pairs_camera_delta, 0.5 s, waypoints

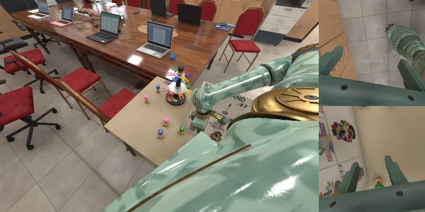R 206 122 556, 20 73 65, -52 64 -56, 50. L -476 286 -80, 0 61 79, 80 -47 36, 110. Base. Head -37 53. Camera 1423, 0 -61 -79

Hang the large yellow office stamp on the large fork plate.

R: position x=+66 y=+96 z=-50 rotation rx=-9.6 ry=+29.8 rz=+23.6 | L: position x=+0 y=+0 z=+0 | base forward=+0 left=+0 turn_left=+0.0
